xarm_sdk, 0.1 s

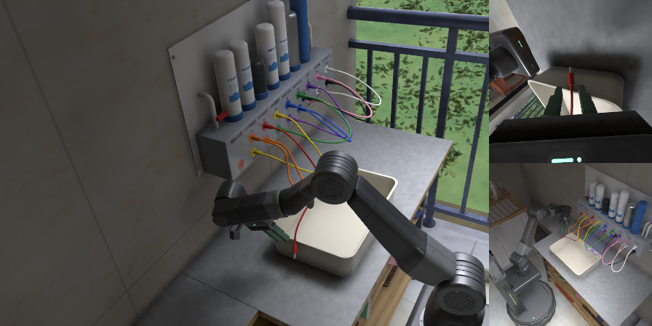R 574 28 943, -54 -29 -79, 84 -14 -52, 28. Base. Camera -32 890 1992, 52 -63 -58, -82 -55 -13
arm.set_servo_cartesian([573.9, 28.5, 943.0, -146.5, 18.5, 92.4])
arm.set_gripper_position(220)
base.move(0.0, 0.0, 0.0)

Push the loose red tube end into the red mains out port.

arm.set_servo_cartesian([568.2, 26.1, 935.3, -146.9, 18.6, 91.8])
